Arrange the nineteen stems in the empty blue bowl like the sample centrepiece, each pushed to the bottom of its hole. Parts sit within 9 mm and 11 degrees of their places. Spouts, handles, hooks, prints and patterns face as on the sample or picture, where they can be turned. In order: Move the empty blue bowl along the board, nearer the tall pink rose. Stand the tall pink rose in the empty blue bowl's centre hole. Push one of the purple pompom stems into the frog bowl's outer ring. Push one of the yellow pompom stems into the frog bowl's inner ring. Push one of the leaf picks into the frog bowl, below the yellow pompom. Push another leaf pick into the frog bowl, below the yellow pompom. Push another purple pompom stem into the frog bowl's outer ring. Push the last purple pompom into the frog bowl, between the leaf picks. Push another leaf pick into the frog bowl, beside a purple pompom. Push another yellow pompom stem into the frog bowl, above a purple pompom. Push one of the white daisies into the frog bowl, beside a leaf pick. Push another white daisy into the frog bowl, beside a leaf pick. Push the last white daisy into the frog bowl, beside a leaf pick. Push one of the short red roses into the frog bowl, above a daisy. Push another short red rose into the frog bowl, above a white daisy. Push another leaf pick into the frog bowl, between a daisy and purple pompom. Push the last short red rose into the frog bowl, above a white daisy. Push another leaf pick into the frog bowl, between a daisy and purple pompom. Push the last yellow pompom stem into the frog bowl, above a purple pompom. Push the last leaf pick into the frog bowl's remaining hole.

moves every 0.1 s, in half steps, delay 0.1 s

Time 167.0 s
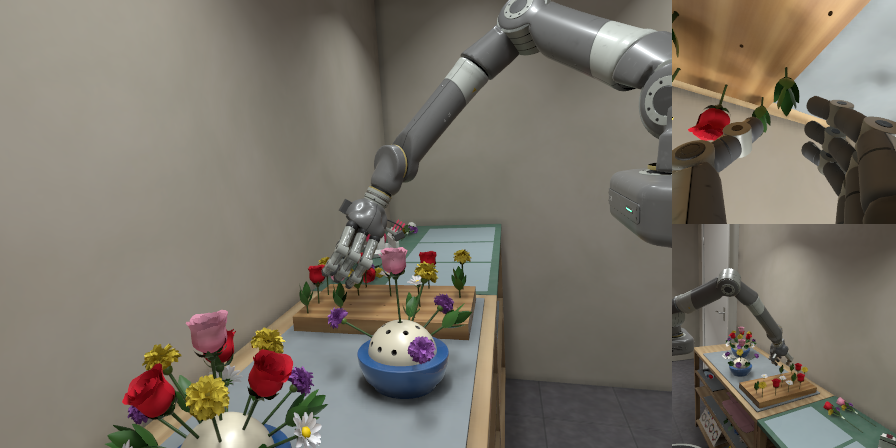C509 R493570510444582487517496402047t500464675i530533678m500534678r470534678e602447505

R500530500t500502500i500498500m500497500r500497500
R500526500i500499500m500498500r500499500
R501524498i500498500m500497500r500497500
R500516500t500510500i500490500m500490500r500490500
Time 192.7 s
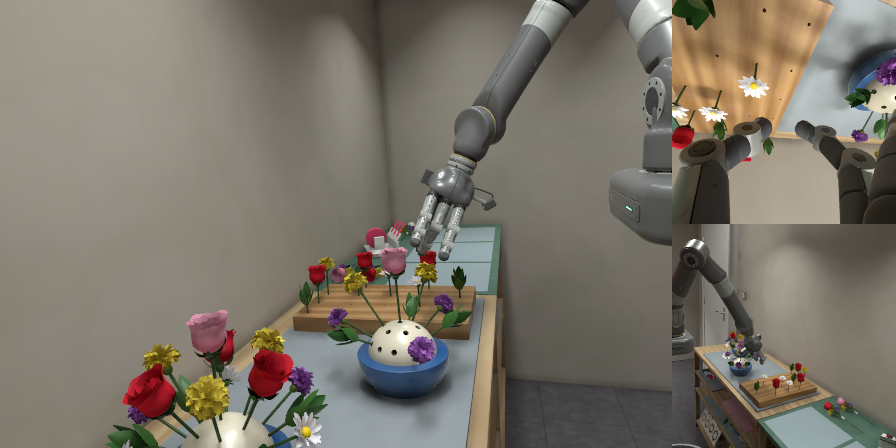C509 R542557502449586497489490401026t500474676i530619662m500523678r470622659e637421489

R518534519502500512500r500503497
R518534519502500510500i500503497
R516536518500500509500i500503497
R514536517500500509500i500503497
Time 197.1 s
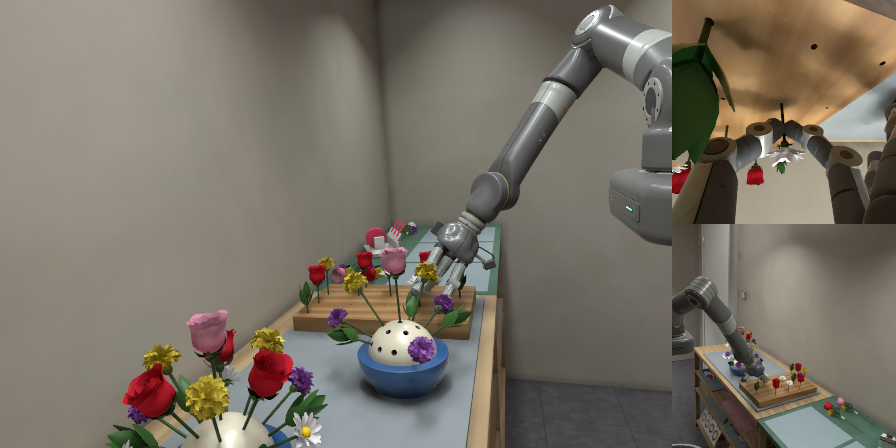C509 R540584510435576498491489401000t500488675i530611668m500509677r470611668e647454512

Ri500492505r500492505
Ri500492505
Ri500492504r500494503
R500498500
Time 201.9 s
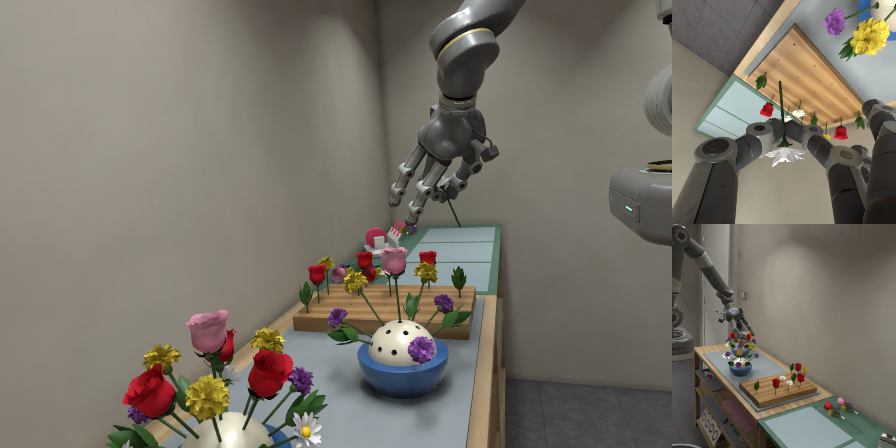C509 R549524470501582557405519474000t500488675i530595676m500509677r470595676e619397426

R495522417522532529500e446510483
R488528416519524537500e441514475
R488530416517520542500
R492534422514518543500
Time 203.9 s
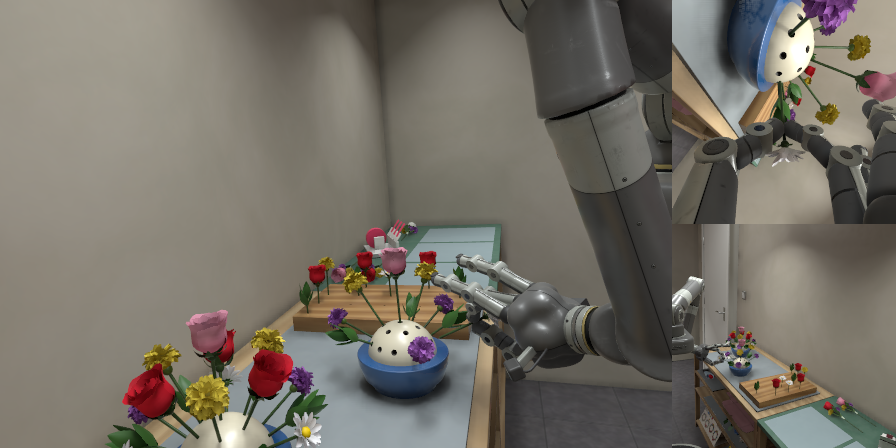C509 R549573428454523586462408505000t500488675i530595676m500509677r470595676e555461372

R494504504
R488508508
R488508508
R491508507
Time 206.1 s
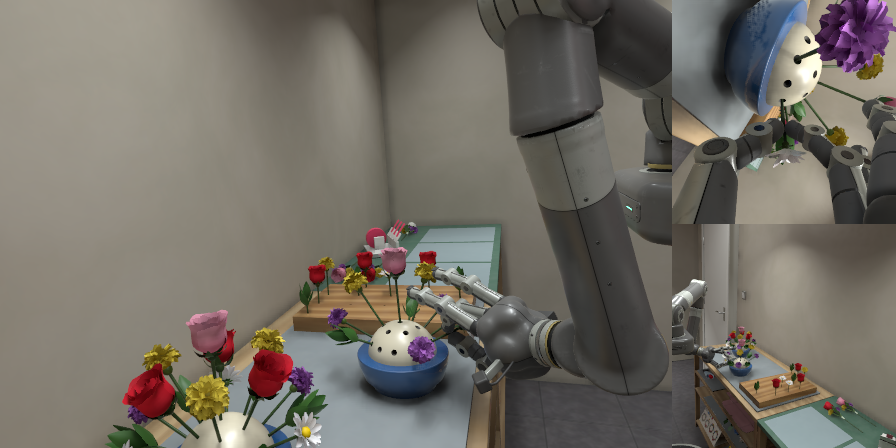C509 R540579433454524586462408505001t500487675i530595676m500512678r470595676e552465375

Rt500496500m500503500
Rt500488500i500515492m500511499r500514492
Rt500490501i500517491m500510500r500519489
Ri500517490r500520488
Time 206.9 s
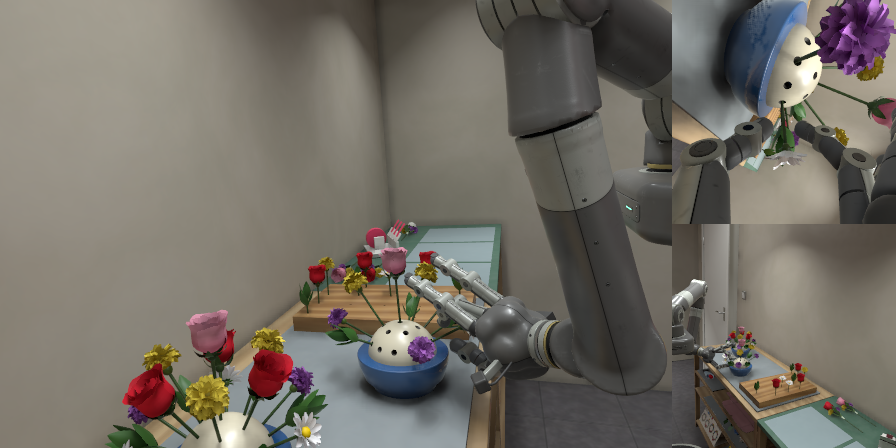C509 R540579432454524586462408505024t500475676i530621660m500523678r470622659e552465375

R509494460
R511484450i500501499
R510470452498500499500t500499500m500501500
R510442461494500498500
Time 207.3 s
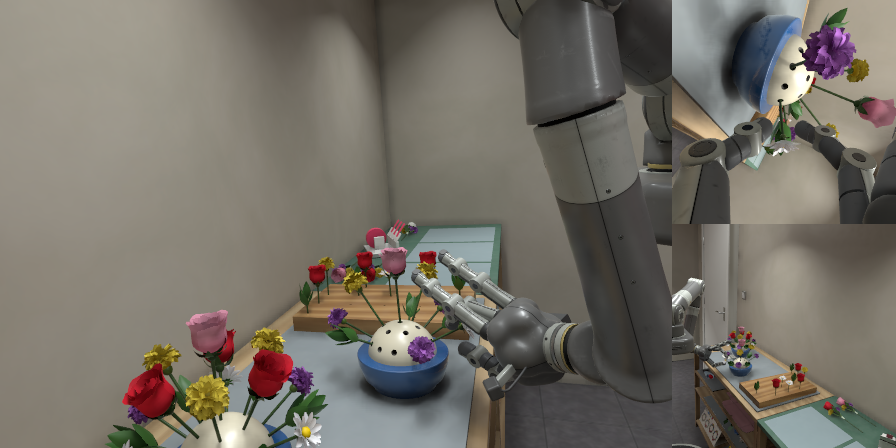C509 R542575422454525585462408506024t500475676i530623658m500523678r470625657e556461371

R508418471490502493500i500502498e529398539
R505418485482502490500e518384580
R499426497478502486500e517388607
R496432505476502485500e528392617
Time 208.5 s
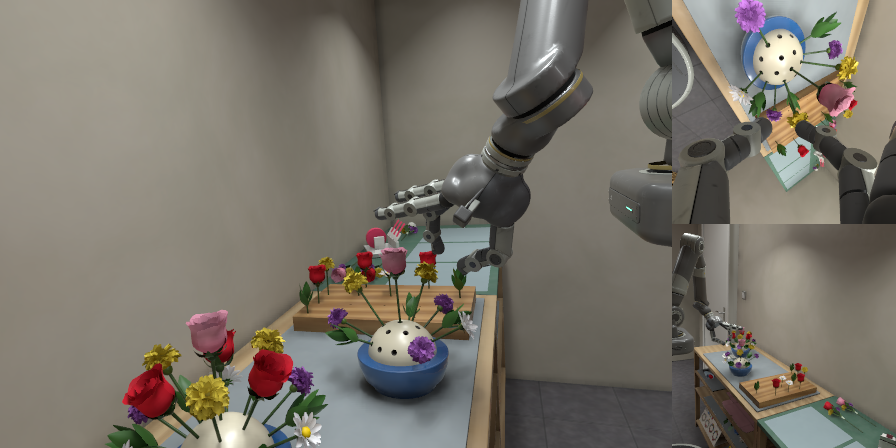C509 R539542430477582552427450546026t500474676i530623659m500523678r470624657e599401423

R495488552472490479500
R497492553474490480500
R498496554476488481500
R500498555477488482500
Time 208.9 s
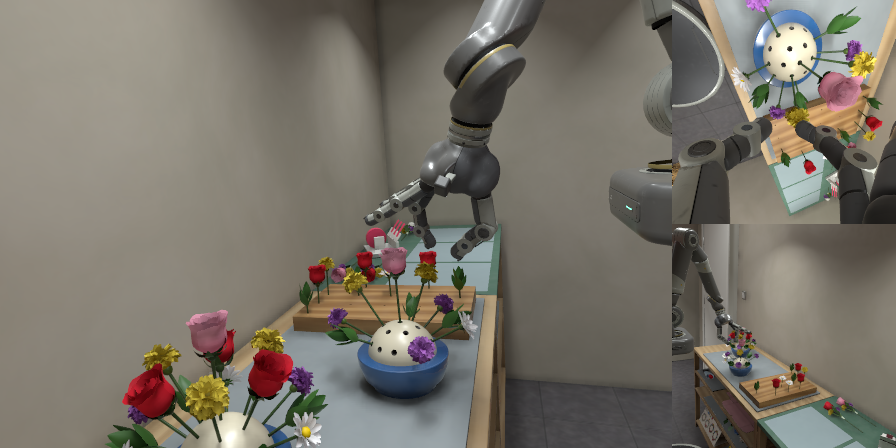C509 R539541441487594533417472548026t500474676i530623659m500523678r470624657e608399429

R500500556479486482500
R498504565479482484500
R495508576480478485500
R495512583480476485500
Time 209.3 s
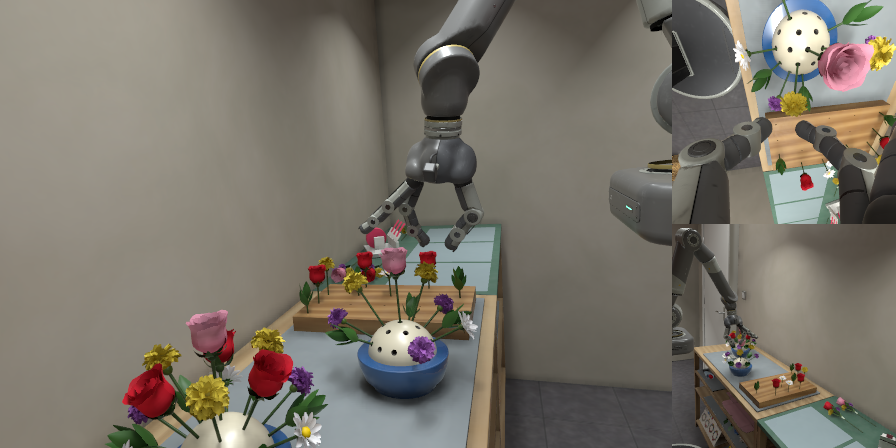C509 R538542456496599516409490539026t500474676i530623659m500523678r470624657e607400438

R491520596485470489500
R486528614492462494500
R485536620503458499500
R486542618513458506500
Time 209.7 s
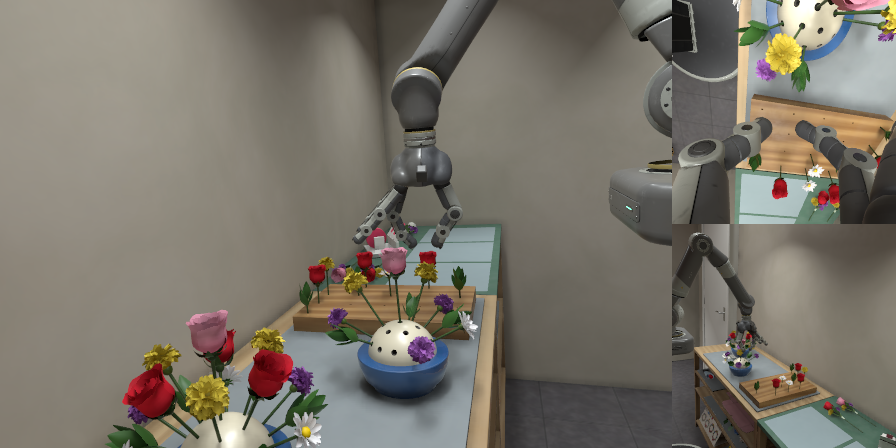C509 R536548479499600509401498514026t500474676i530623659m500523678r470624657e600406454

R487546614524460510500
R488550608533462514500
R490538574529472513500
R495518533518484508500
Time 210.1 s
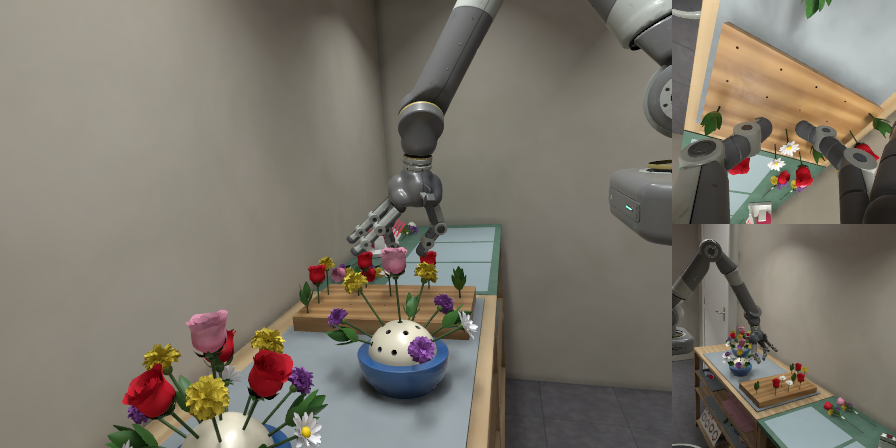C509 R533558503487596525401490487026t500474676i530623659m500523678r470624657e594411460

R498506510511492505500
R496504509509496504500
R497508512507496503500
R497508512507496503500
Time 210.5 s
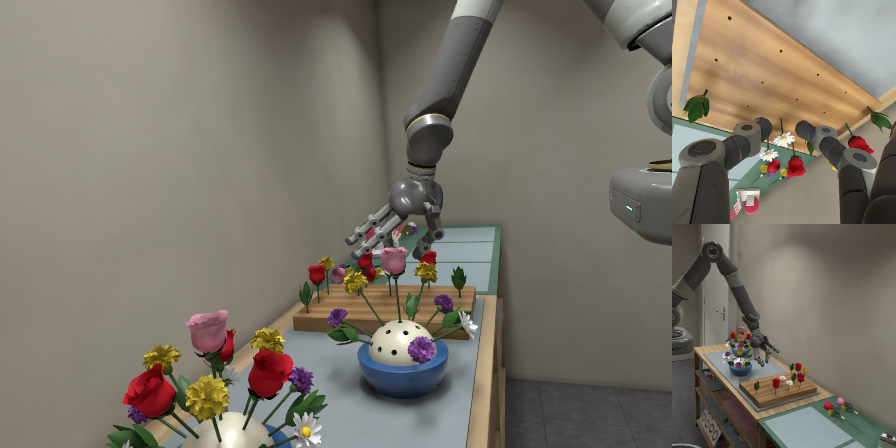C509 R533560506483594530402488481026t500474676i530623659m500523678r470624657e589411457

R499508513507496503500
R500508511507496503500
R499510513508496501500
R499512513506496501500
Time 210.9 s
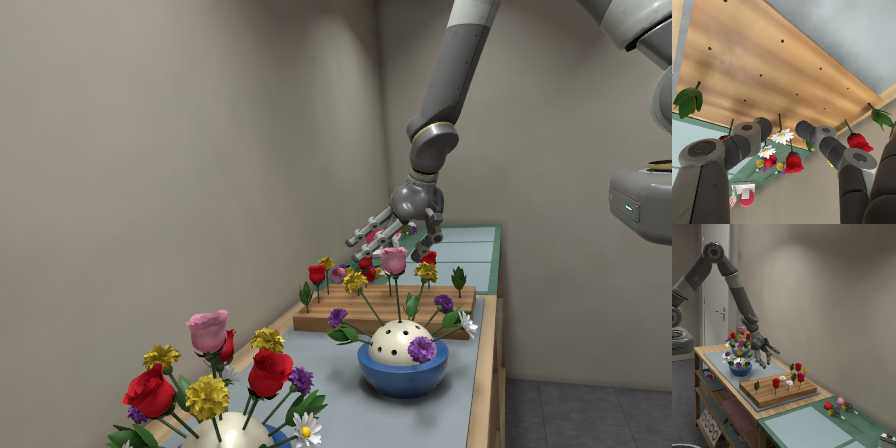C509 R532562508480592535403487478026t500474676i530623659m500523678r470624657e583413451

R499510513506496502500
R499508513507496503500
R498508510508496501500
R497506512508496501500
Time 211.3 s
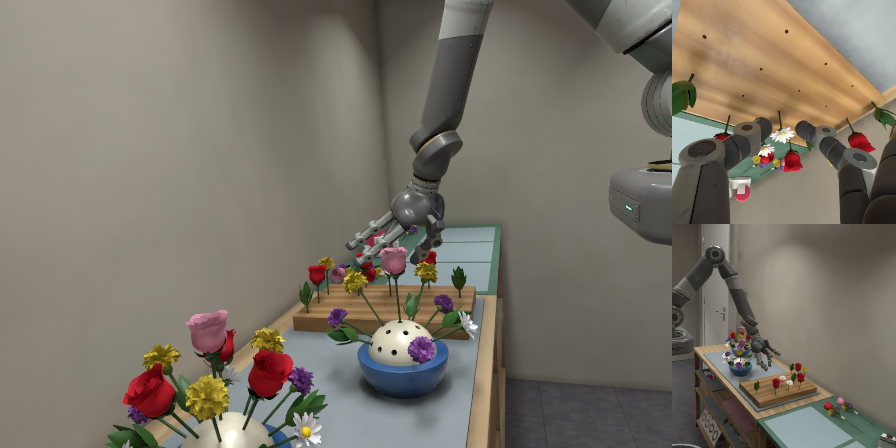C509 R532564511478590538404487474026t500474676i530623659m500523678r470624657e571418438

R498510519509494504500
R498518525514492504500
R494526530519492506500
R493530532521492507500
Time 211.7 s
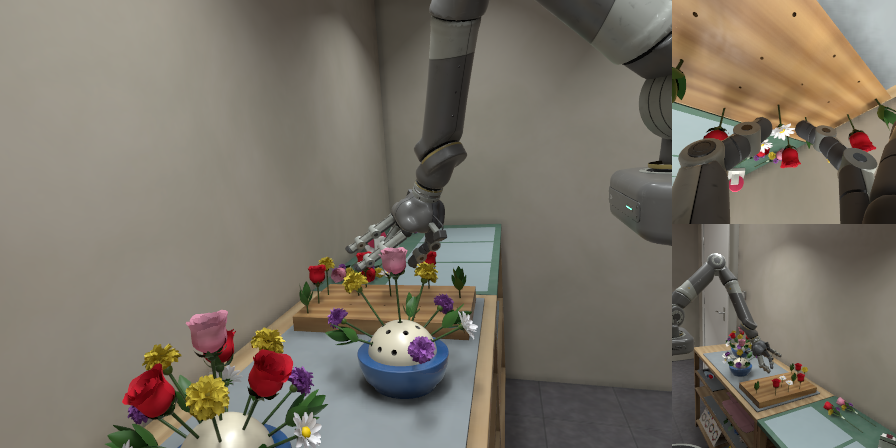C509 R531568516472585545406487468026t500474676i530623659m500524678r470624657e556431425

R496530533522492505500e438592458
R500534530520490504500e450582479
R500542524516490503500e457578492
R499540517511494500500e467566495
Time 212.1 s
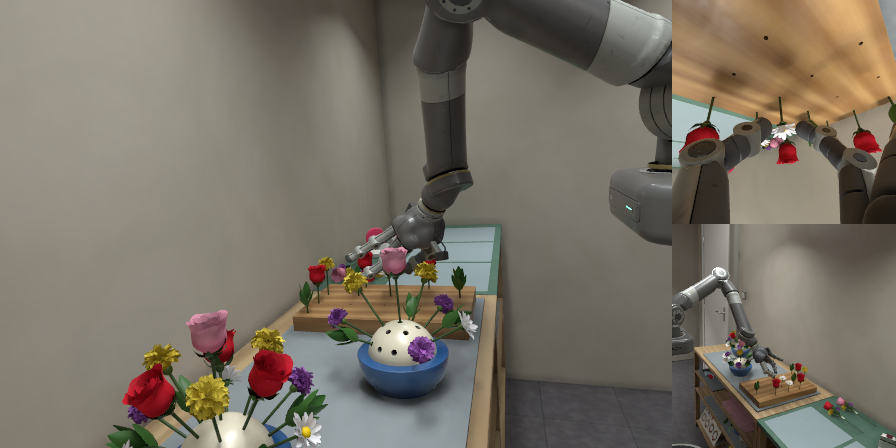C509 R530575523466577554409489459026t500474676i530623659m500524678r470624657e544449419

R501524507
hold
hold
hold
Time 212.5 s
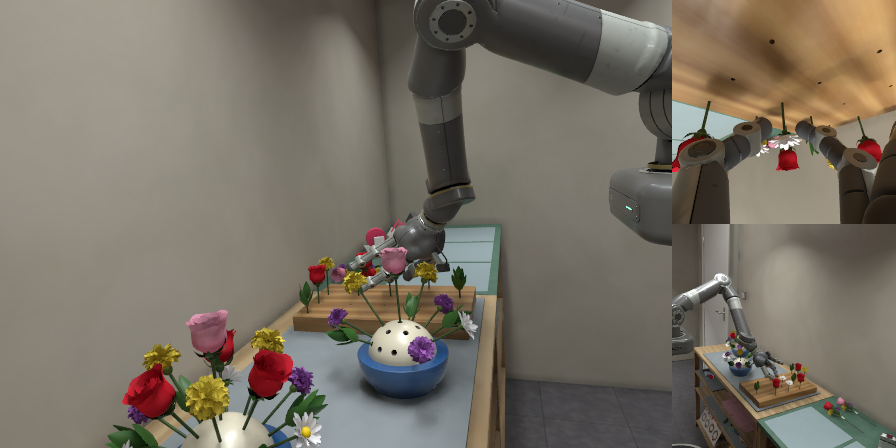C509 R530578524466576555410490458026t500474676i530623659m500523678r470624657e542454418

R495510511
R490516518
R487516520
R489514519
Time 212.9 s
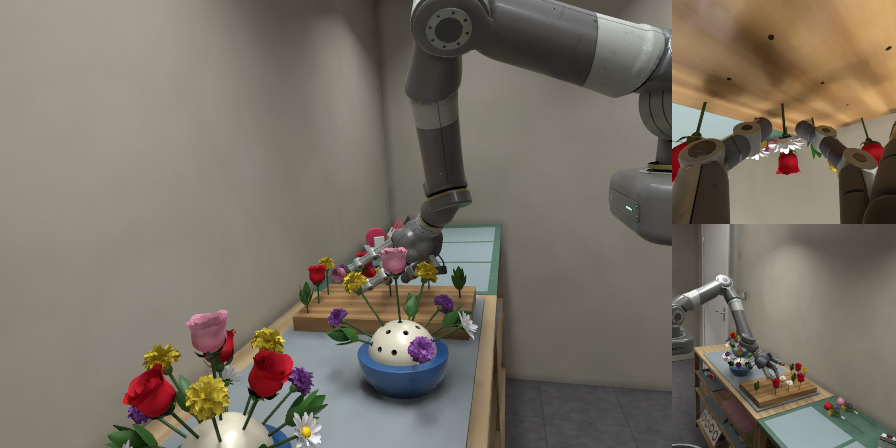C509 R528581527466576555410490458026t500474676i530623659m500523678r470624657e541457421

R489512519
R488512519t500501500i500502498
R488510519t500505498i500501499m500494498r500499500
R490510518t500503500i500502498m500498500r500500499
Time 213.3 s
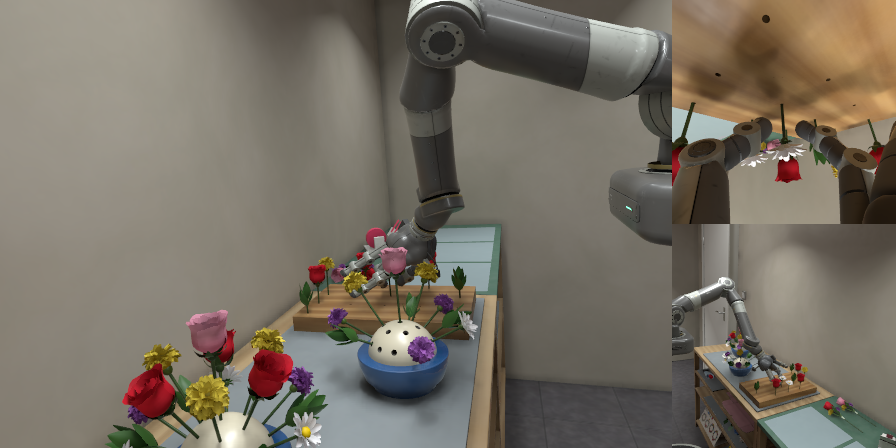C509 R526583531466576555410490458024t500475676i530622659m500522678r470624658e540459425

R495506511t500505498i500501499m500492498r500499501
Rt500500501i500503497m500501501r500502499
hold
Rt500502501i500503497m500499501
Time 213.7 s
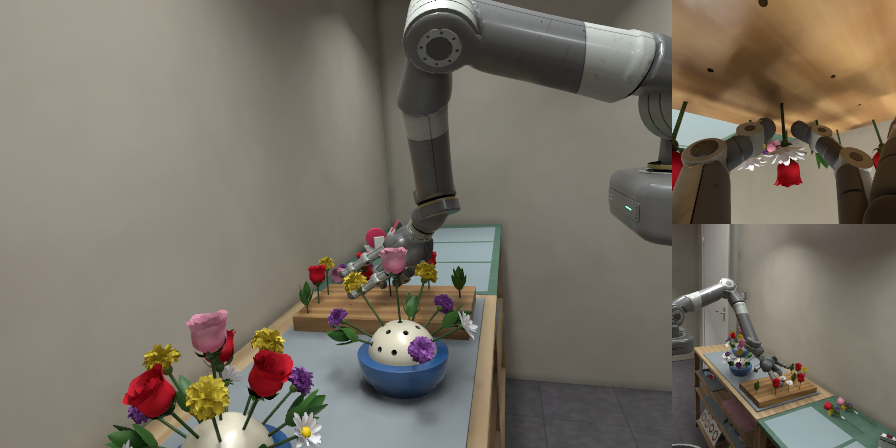C509 R525584533466576555410490458018t500478675i530622660m500519677r470625657e540460427

Rt500504500m500496500
Rt500505500
Rt500505500m500496500
Rt500505500m500496500
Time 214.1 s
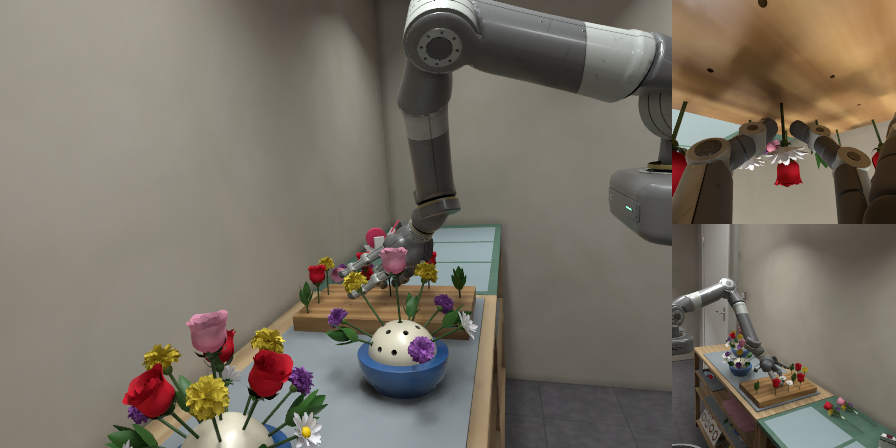C509 R525584533466576555410490458011t500482676i530621661m500516678r470624658e540460427

Rt500505500m500496500
Rt500505500m500496500
Rt500505500m500496500
Rt500505500m500496500
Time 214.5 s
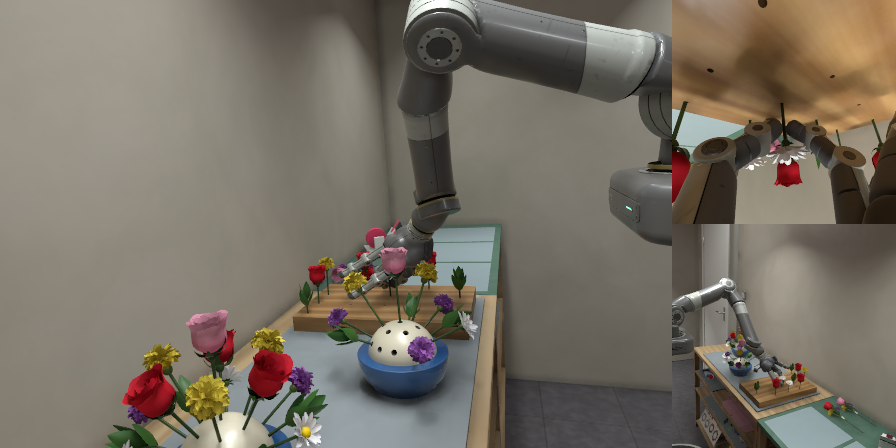C509 R525584533466576555410490458002t500486676i530621661m500512678r470624658e540460427

Rt500503499m500496499
Rt500508496i500501499m500488494r500498502
Rt500513493i500497503m500479489r500494505
Rt500514493i500493505m500478489r500490508
Rt500514493i500492506m500478489r500491507
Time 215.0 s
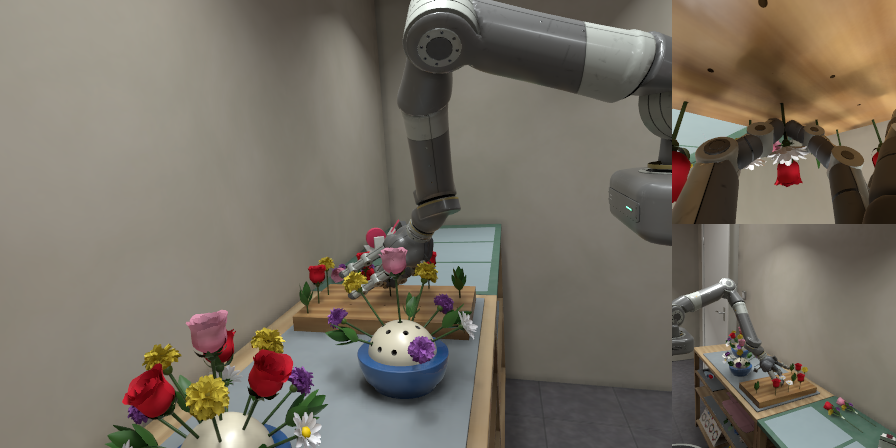C509 R525584533466576555410490458000t500489675i530618663m500510677r470620661e540460427

Ri500492506r500492506
Ri500492505r500492505
Rr500492505
Ri500497502r500493504
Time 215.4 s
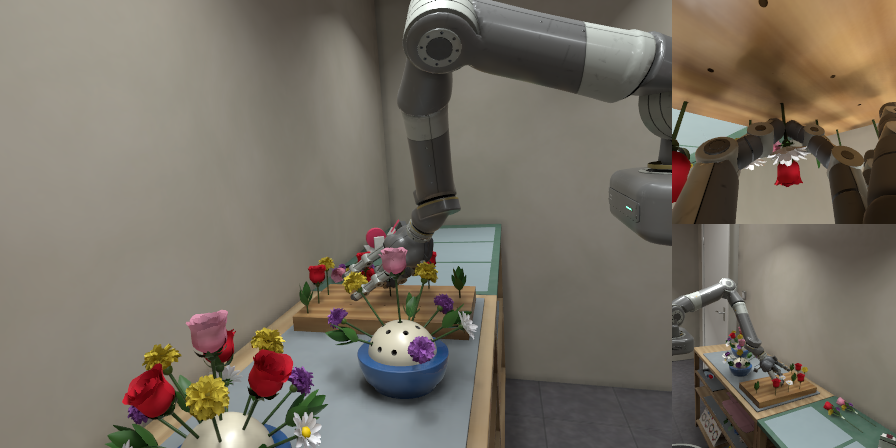C509 R525584533466576555410490458000t500489675i530606671m500510677r470608670e540460427

Ri500494503r500492504
R499496497
R499482497i500496502r500494503
R500466500i500496502r500494503
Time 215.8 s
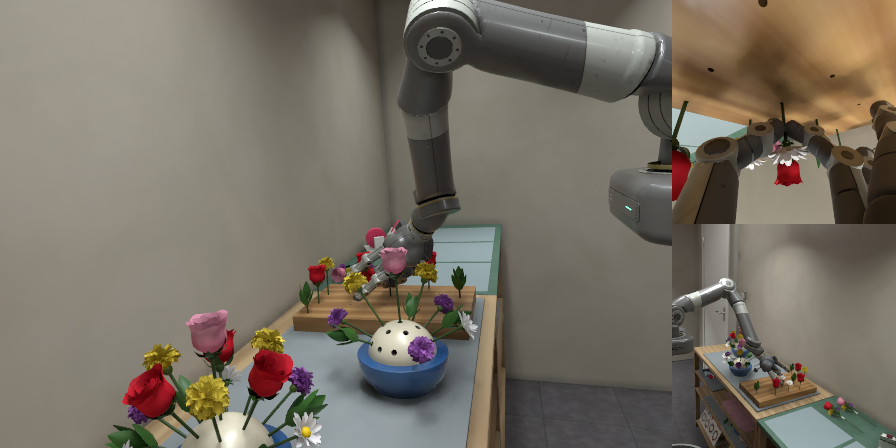C509 R525583533466576555410490458000t500489675i530601674m500510677r470600674e540459426

R500456500
R500452500
R500448496502496496500i500497501r500498501
R496442489502492490500e529444482
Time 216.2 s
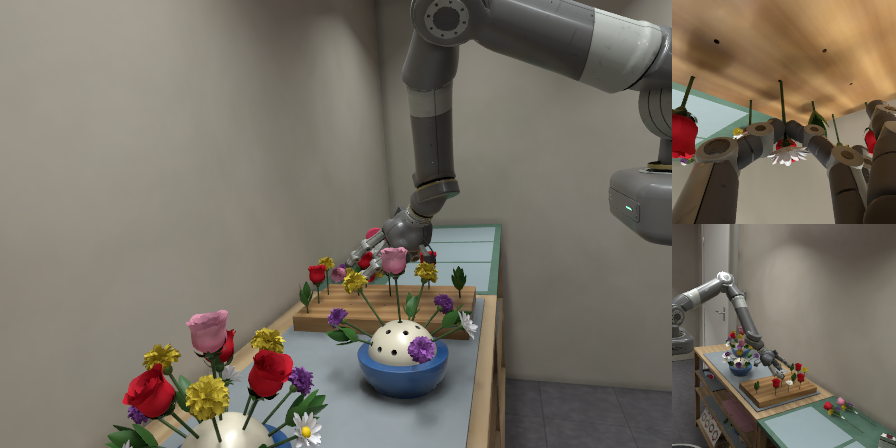C509 R525572532466576555410491457000t500489675i530598675m500510677r470595676e545448425

R489430471503488484500
R480420454503484477500i500498501
R480432450503482477500
R482450455504484480500
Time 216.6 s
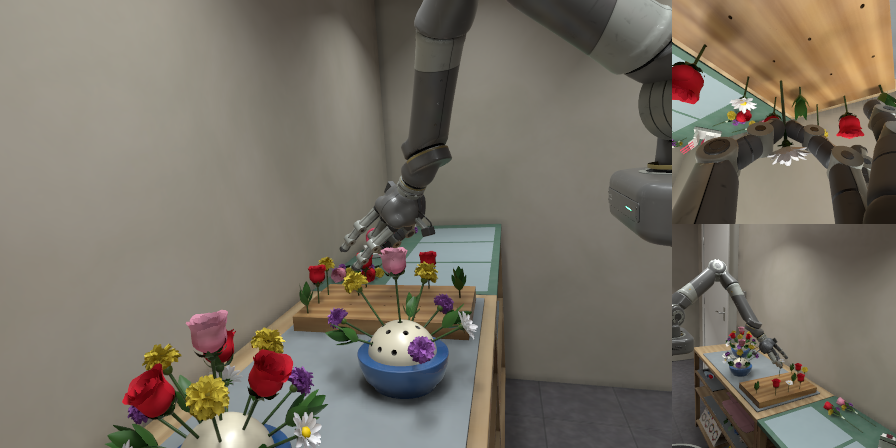C509 R522557523471580553416505447000t500489675i530595676m500510677r470595676e557430421

R482464457503488482500
R482464457501488483500
R480462454501486483500e586430572
R478460451502482481500
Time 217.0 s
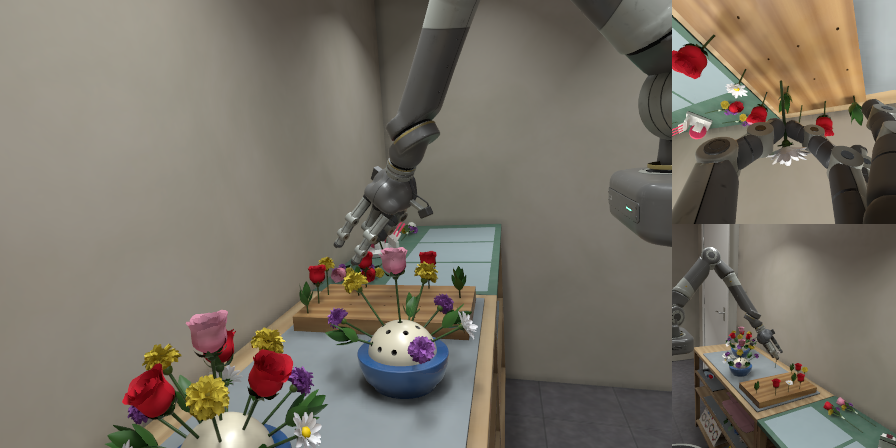C509 R518548514476582552423517438000t500489675i530594677m500510677r470595677e573415429

R477464442501482477500
R475464437501480477500
R470462419500474470500
R462460401499468462500
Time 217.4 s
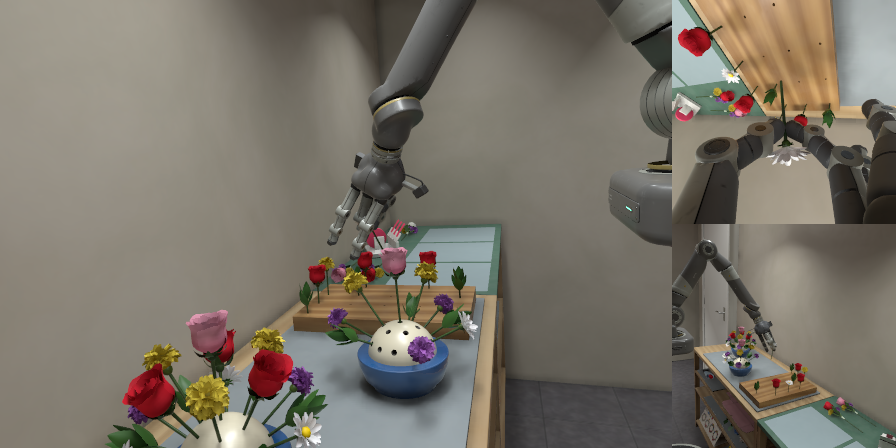C509 R513541502482584551436530429000t500489675i530594677m500510677r470595677e582410434

R457460388498464460500
R455466382498462460500
R456474381496462459500
R457480379493464460500
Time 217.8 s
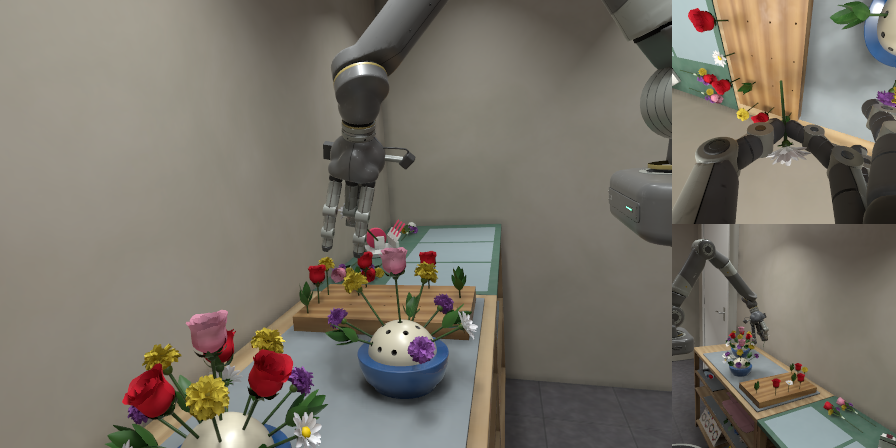C509 R504532477495588547470544415000t500489675i530594677m500510677r470595677e584408432

R457490379493464462500
R457500377492464464500
R460514376493466466500
R464526377492468468500
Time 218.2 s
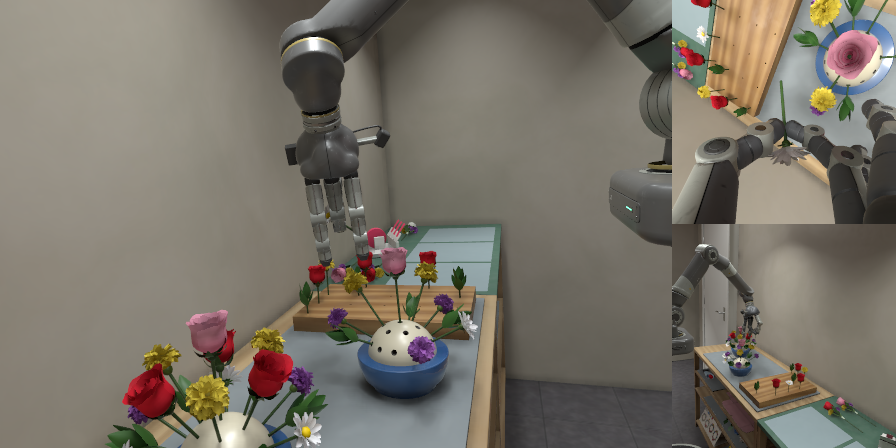C509 R494531447509590543512541410000t500489675i530594677m500510677r470595677e572416425

R471546387490472472500
R479566397491476476500
R491590420495486487500
R503608443
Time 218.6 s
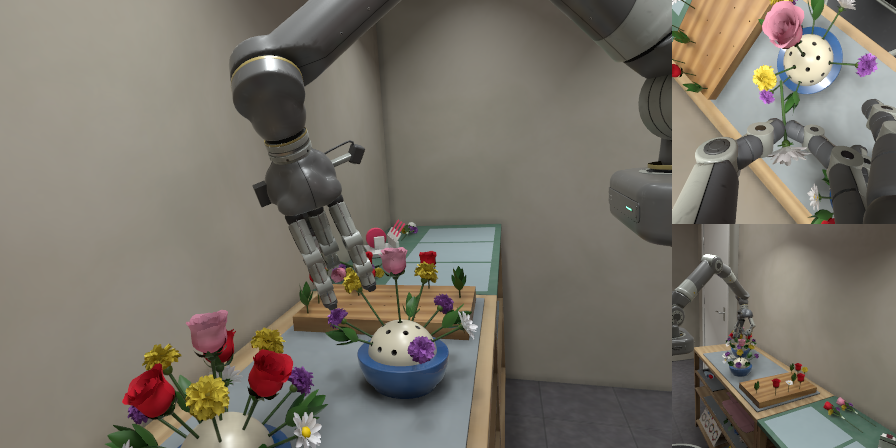C509 R490542426518590540533533412000t500489675i530594677m500510677r470595677e561426419

R514614469
R519610491
R519586506
R516558509
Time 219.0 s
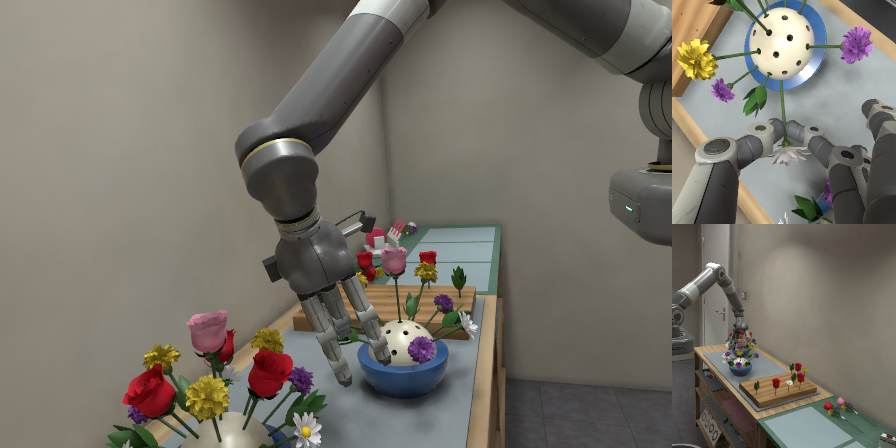C509 R493568420518590540534533412000t500489675i530594677m500510677r470595677e551439415

R508528506
R505508504
hold
hold
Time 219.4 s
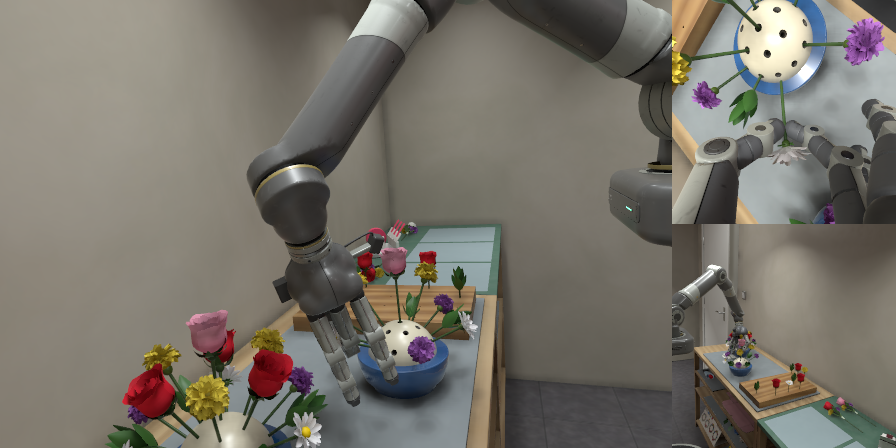C509 R494571421518590540534533412000t500489675i530594677m500510677r470595677e550440415

R501504507
R503508512
R505508513
R507506509
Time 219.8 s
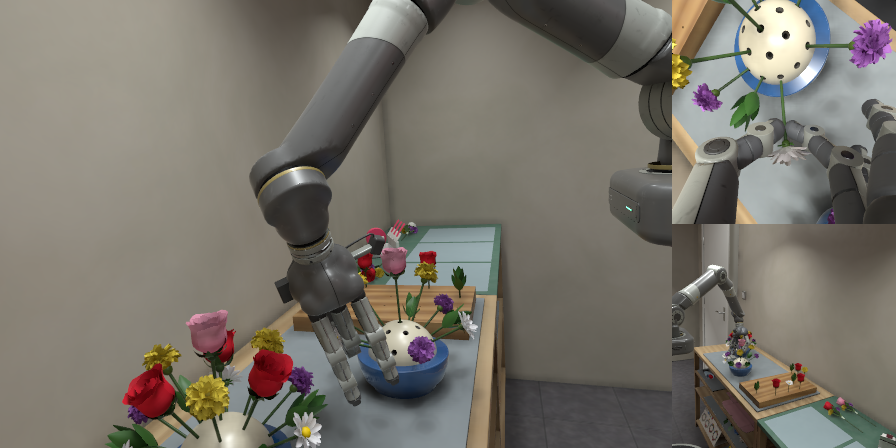C509 R495573423517590540534532412000t500489675i530594677m500510677r470595677e550440416

R510504507
R510504507
R509506508
R509506508
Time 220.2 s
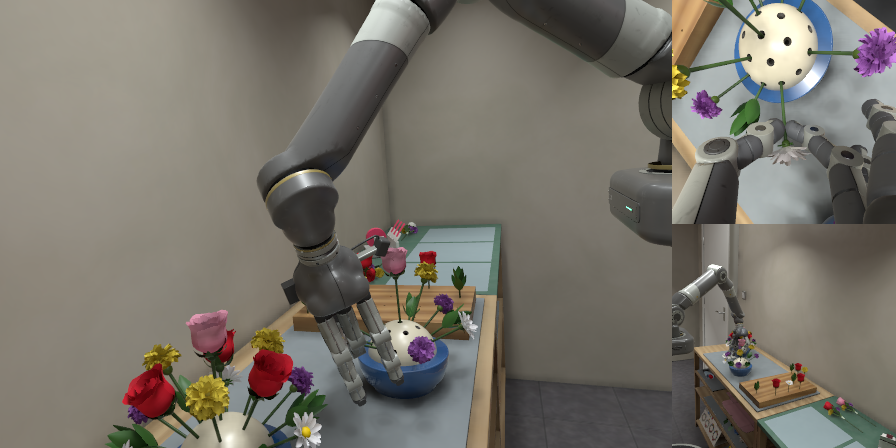C509 R497574424517590540534532412000t500489675i530594677m500510677r470595677e550440417

R511508509
R514510513
R516510513
R518510514
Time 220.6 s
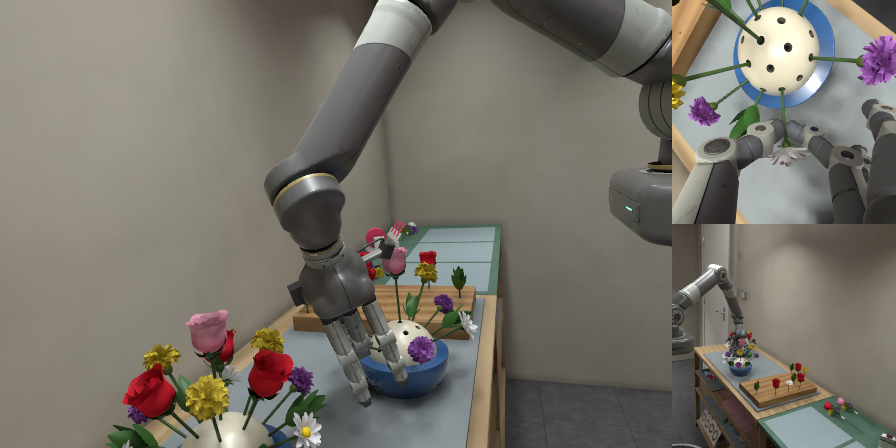C509 R499575426517590540534532412000t500489675i530594677m500510677r470595677e550439418

R518510514
R516510513
R510508511
hold
